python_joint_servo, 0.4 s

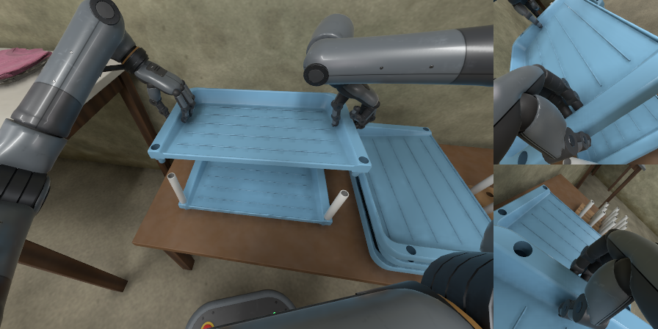R joints 104 84 -100 119 92 -111 156, 497 -351 797, 0 -1 -100, -28 -96 1, 30, tips 16 20 124, 25 66 125, 6 67 124, -14 42 57. L joints 65 37 -28 77 98 -101 -56, 609 101 797, -1 -1 -100, 26 96 -1, 30, tips 16 -26 123, 26 -72 124, 6 -72 124, -15 -72 121. Torso joints 377. Base. Head -10 50. Camera 126 -14 1127, 63 -11 -77, -18 -98 0
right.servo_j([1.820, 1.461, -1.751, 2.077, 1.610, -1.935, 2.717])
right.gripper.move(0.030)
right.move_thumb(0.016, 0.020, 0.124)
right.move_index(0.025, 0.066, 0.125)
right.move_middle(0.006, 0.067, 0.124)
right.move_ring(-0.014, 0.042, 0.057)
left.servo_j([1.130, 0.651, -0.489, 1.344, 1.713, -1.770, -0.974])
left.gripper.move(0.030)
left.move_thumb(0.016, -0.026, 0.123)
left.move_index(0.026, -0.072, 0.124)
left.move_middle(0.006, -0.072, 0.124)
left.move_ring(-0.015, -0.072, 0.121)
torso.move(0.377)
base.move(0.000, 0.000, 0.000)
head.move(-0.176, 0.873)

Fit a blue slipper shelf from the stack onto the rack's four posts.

right.servo_j([1.815, 1.474, -1.785, 2.106, 1.610, -1.911, 2.749])
right.gripper.move(0.015)
right.move_thumb(0.025, 0.072, 0.098)
right.move_index(0.022, 0.034, 0.111)
right.move_middle(0.006, 0.040, 0.110)
right.move_ring(-0.013, 0.042, 0.057)
left.servo_j([1.118, 0.634, -0.504, 1.328, 1.697, -1.757, -1.017])
left.gripper.move(0.015)
left.move_thumb(0.024, -0.075, 0.097)
left.move_index(0.024, -0.042, 0.113)
left.move_middle(0.006, -0.058, 0.119)
left.move_ring(-0.014, -0.063, 0.119)
torso.move(0.375)
